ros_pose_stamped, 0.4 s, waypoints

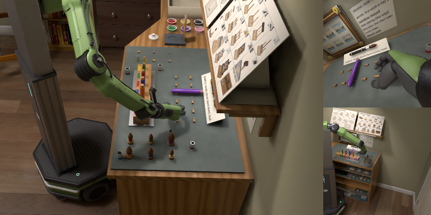R 328 -511 879, 53 64 -56, 68 -71 -17, 35, tips 15 22 124, 24 72 125, 6 72 125, -10 41 66. Base. Camera -360 -1404 1972, 41 59 -70, 84 -54 4
pose: {position: {x: 0.3280, y: -0.5107, z: 0.8790}, orientation: {x: -0.835, y: -0.290, z: -0.399, w: 0.242}}
gripper: {position: 0.0352}
thumb: {thumb_x: 0.0149, thumb_y: 0.0217, thumb_z: 0.1240}
index: {index_x: 0.0236, index_y: 0.0717, index_z: 0.1250}
middle: {middle_x: 0.0063, middle_y: 0.0722, middle_z: 0.1254}
ring: {ring_x: -0.0099, ring_y: 0.0406, ring_z: 0.0658}
base: {forward: 0.0000, left: 0.0000, turn_left: 0.000}

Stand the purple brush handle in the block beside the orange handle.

pose: {position: {x: 0.3736, y: -0.5190, z: 0.8748}, orientation: {x: -0.904, y: -0.191, z: -0.351, w: 0.153}}
gripper: {position: 0.0351}
thumb: {thumb_x: 0.0150, thumb_y: 0.0216, thumb_z: 0.1240}
middle: {middle_x: 0.0063, middle_y: 0.0719, middle_z: 0.1248}
ring: {ring_x: -0.0100, ring_y: 0.0410, ring_z: 0.0654}
